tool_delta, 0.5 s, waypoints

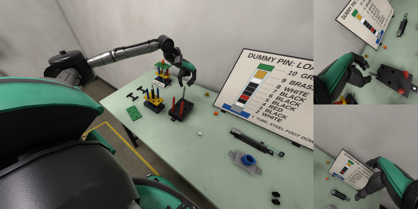R 398 24 275, 0 100 0, 62 0 78, 96, tips 15 -12 123, 21 106 124, 4 106 125, -13 107 122, -28 104 102. L 131 330 446, 0 100 0, -98 0 -21, 23, tips 15 -28 124, 24 -66 125, 7 -66 125, -10 -41 66, -21 -39 60. Base. Head 39 43. Camera 1338, -4 73 68, 100 5 0

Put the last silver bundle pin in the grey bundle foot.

R500500500 L499501530500500500501t500500500i500500500m500500500r500500499l500500500 B500500500
